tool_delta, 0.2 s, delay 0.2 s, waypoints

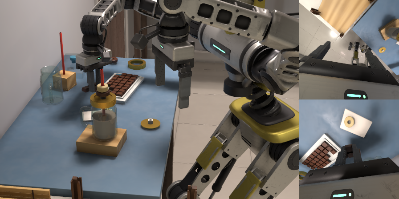R -178 685 1437, 0 100 -1, -71 -1 -71, 20. L 47 466 958, 0 100 0, -38 0 92, 110. Base. Camera 762, 0 45 89, 100 0 0

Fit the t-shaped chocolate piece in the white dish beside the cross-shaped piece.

R470417512502500455497 L500500500500500500500 B499500500
